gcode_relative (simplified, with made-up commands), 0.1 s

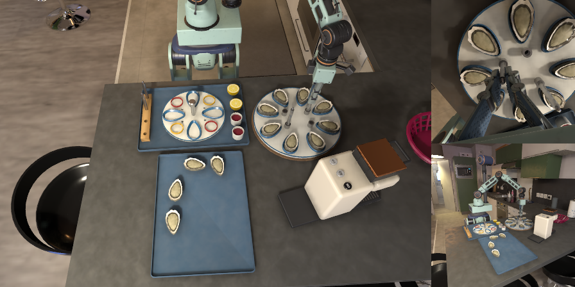R 435 397 112, 0 1 -100, 98 -20 -1, 11. Base. Camera 1168 11 973, -54 2 -84, 5 100 -1

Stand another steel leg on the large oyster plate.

G91 G1 X0.0 Y0.0 Z0.0 A0.0 B0.0 C0.0 S30.0
